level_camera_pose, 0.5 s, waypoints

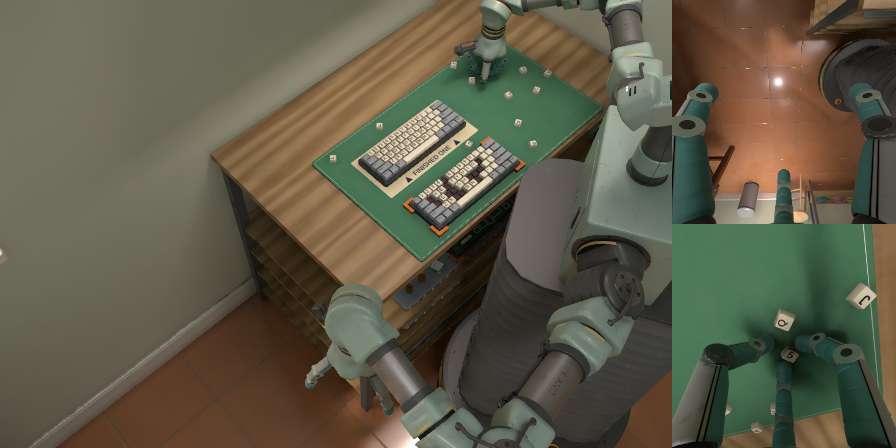R 361 1366 1358, 0 100 0, 21 0 98, 28, tips 0 -21 147, 19 11 147, -19 11 147. L -5 1141 419, 0 100 0, 34 0 94, 142, tips 0 82 147, 71 -41 147, -71 -41 147. Base. Camera 1386, -3 84 54, 100 4 0
R590841589500600500521500598028t500500500i500500500m500500500 L499785355500600500534500594142t500500500i500500500m500500500 B500500500

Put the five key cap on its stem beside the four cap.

R590842589500600500520500598000t500510500i493496500m509496500
